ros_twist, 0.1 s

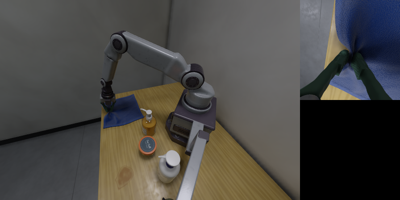R 493 114 786, 14 15 -98, -68 -70 -20, 7. Camera 38 387 1301, 33 -65 -69, -89 -46 0

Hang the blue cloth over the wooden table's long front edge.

twist: {linear: {x: 0.150, y: 0.145, z: -0.020}, angular: {x: 0.18, y: -0.18, z: -0.04}}
gripper: {position: 0.008}
